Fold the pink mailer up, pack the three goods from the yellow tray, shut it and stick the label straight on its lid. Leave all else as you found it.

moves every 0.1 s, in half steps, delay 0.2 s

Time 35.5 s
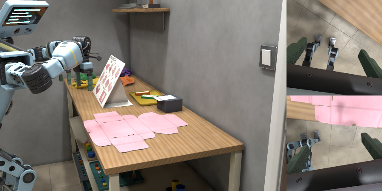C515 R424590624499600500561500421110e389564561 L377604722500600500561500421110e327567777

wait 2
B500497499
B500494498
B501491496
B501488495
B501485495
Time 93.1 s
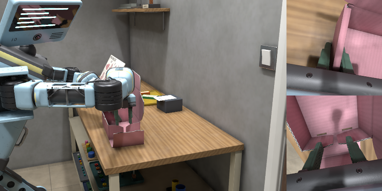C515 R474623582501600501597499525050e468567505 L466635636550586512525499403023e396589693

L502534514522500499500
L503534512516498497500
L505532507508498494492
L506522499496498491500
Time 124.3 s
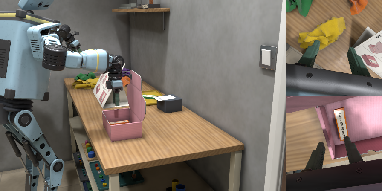C515 R461612630498600500527500404042e404545582 L385576817539584536568500427060e298562821

R472500617498500505503e595490548
R482500619e602486560
R507498612501500502503e601480572
R540498603
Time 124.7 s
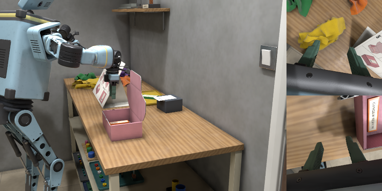C515 R455611655494600498527499404049e422543589 L385576817539585536568500427060e298562821

R572498586505496496504
R595496568510488487500
R604496555512482482503
R609496551511480480500
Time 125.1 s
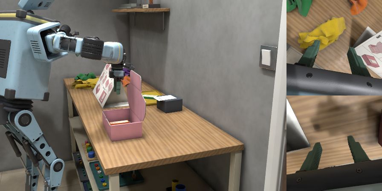C515 R462610677494600498528500404056e442538606 L385576818539585536568500427060e299562821

R607500552510482478504
R607504556512482477500e530488550
R601510561512480477503e532486558
R597518567512480477500e534488568
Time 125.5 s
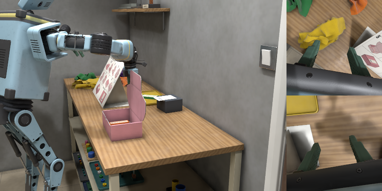C515 R482610687506600505539502408063e450535617 L385576817539585536568500427060e298562821

R588528573510480478504
R583534580512480477500
R578536584512480477503
R573542582511480480500
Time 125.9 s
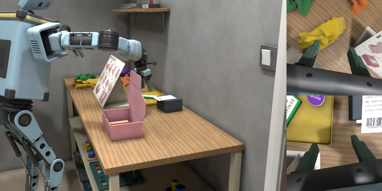C515 R505614703521597516554502416070e458533632 L385576817539585536568500427060e299563821

R556532565510484483500
R530516528
hold
R502500495
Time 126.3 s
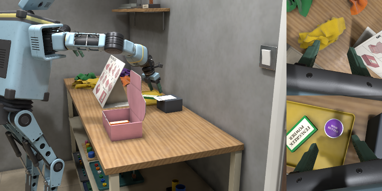C515 R519622720530591527565501424073e462538649 L385576818539585536568500427060e299563821

hold
R506522504500500500493
R516554511e502524540
R520568515
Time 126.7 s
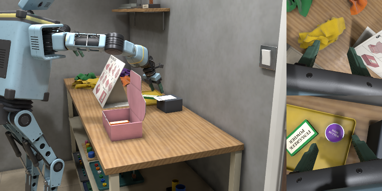C515 R520623721532591528565500424073e462538650 L385576817539585536568500427060e299563821

R517554514
R512538508
R509520505
R504510505500500500479
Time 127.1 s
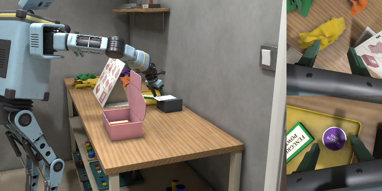C515 R523633723532591528565501424066e462545659 L385576818539585536568500427060e298562821

R503506503
R503504501
hold
hold
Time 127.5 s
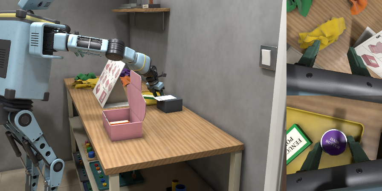C515 R525637724532591528565501424055e462548661 L385576817539585536568500427060e298562821

hold
R497498499
R497488497
R489460496
R477428492
R474432491e501452458
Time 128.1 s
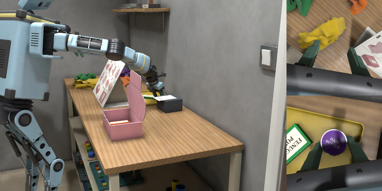C515 R525637724532591528565500424054e462547661 L385576818539585536568500427060e298563821

R485466496500500500500
hold
hold
hold
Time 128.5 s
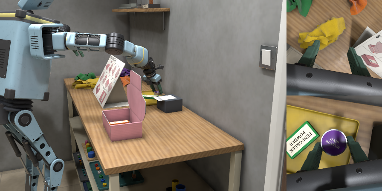C515 R521625723532591528565500424054e462539653 L385575817539584536568500427060e298562821

R500498500
hold
R500498500
R501498502
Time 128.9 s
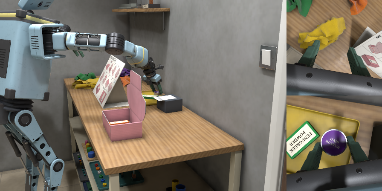C515 R521625723532591528565500424054e462539653 L385576818539585536568500427060e298562821

R500498500
hold
hold
R471480463495508509500
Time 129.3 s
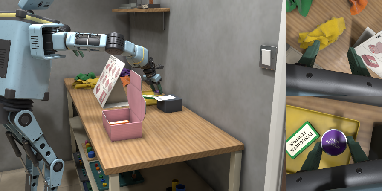C515 R521625723532591528565500424054e462539653 L385576818539585536568500427060e298562821

R443460424492516517500
R430452408491520519500
R427456407489520520500
R422462412487518521500
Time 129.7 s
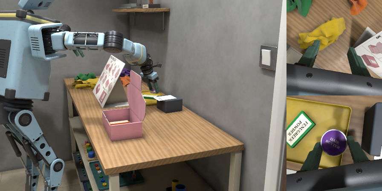C515 R513619713527594522559502419054e461536644 L385576818539585536568500427060e298562821

R417468418488518523500
R406476425488520523500
R398484431488520523500
R390494439488518523500
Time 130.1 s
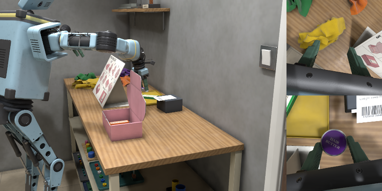C515 R496611695515598511547503412054e455534625 L385576818539585536568500427060e298562821

R388500444490518522500
R387504446489520520500
R389504441489518520500e456516449
R405504426493512514500e436526434
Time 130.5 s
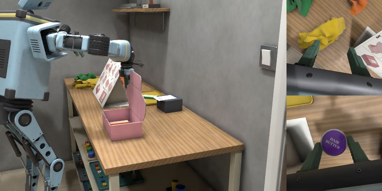C515 R473610682501600503534502406054e447536612 L385576818539585536568500427060e298562821

R427504407e414536417
R463502390499500503500e397530418
R497502382500500500500e396524432
R519502378502500488500e386522438
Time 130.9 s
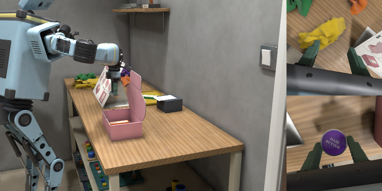C515 R455610665494600499527501404054e433541598 L385575818539584536568500427060e299563821

R534498383506500473500e373520444
R536498382508500468500e372518457
R536500382507500466500e378516470
R540506382507500466500e394506481
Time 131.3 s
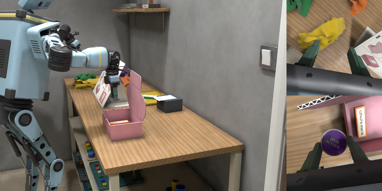C515 R460610640506600503527501404054e408546583 L385576818539585536568500427060e298562821

R546518391508500468500e425476487
R558542414508500468500e472452490
R566562441508500468500e514454496
R546576471506500478500e540466502
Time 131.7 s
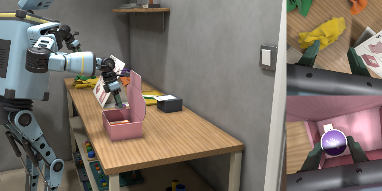C515 R468612618526596508527501404054e386546578 L385576817539585536568500427060e298562821

R518580492e544492505
R503574503e533516505
R500564504e525528507
R499544503
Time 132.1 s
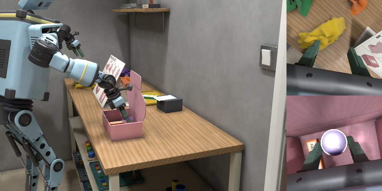C515 R477627610541591511527500404054e392540579 L385576817539585536568500427060e298562821

R501524502500500500510
R499508503500500500507
R498504501
hold
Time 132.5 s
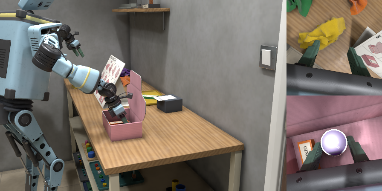C515 R477637610541590512527500404062e395544580 L385576818539585536568500427060e298562821

R500496500
R500474500
R499450498
R497424499e475464493
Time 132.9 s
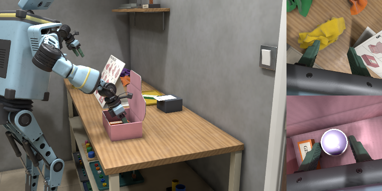C515 R477636610541591512527500404061e395544580 L385576817539585536568500427060e298562821

R491408504499500503503e469460494
R465410520497500514500e474448496
R440424541494500527500e491444500
R438450573492500532500e526458504
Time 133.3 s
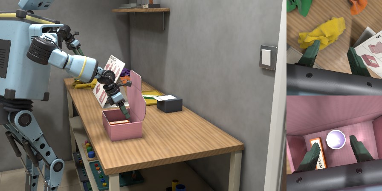C515 R476622610540591511527500404064e391537578 L385576817539585536568500427060e299563821

R448474601490500533500e564478512
R457492617490500533500e596494521
R460500620491500534504e615506533
R462502619491500534500e621514543
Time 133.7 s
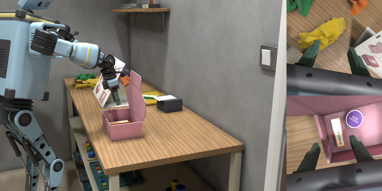C515 R464610624521598506527500404064e395528579 L385576817539584536568500427060e298562821

R464502618492500532500e620520555
R471500619495500519500e610520563
R485498620499500507504e599522566
R516494613e593522573
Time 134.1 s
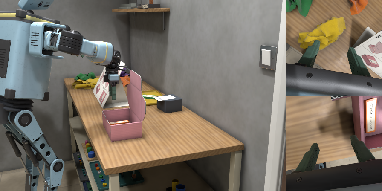C515 R455610653495600498527500404068e420530588 L385576817539585536568500427060e298562821

R554492599500504500500e584520577
R586488574501530497500e564514568
R604488549501556497503
R617484528500568496500
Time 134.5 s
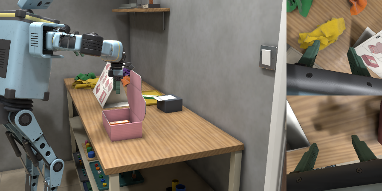C515 R461609676493600498523499403072e440535604 L385576818539585536568500427060e298562821

R620484511499570494500
R621488491499572494500
R619488477499572494504
R618488466499570494500
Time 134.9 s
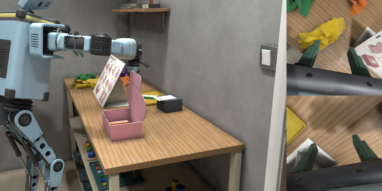C515 R486606681496600500473499404075e449536615 L385576817539585536568500427060e298562821

R608490462499566494500
R567494473500542496500
R523498488
R503500497499502498500
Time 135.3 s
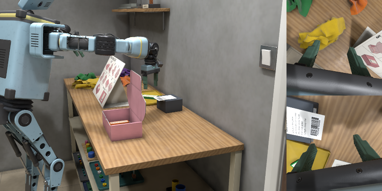C515 R510604674499600500430500428079e453537622 L385576817539585536568500427060e298562821

hold
hold
Re500490500
hold
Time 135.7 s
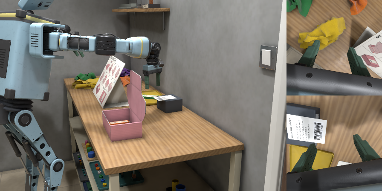C515 R511604674500600500428500430079e454537623 L385576817539585536568500427060e298562821

Re500486500
R499502498
Re503486503
hold
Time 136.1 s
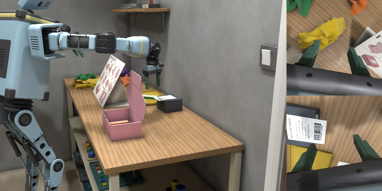C515 R511604674500600500428500430079e454535623 L385576817539585536568500427060e298562821

Re501486502
hold
Re502484504
hold
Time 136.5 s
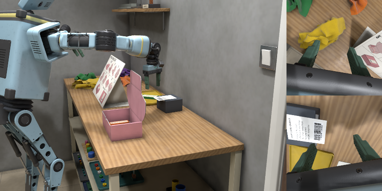C515 R511604674500600500429500430079e454533624 L385576818539585536568500427060e299563821

hold
hold
B500500502
B499500511
B499499526
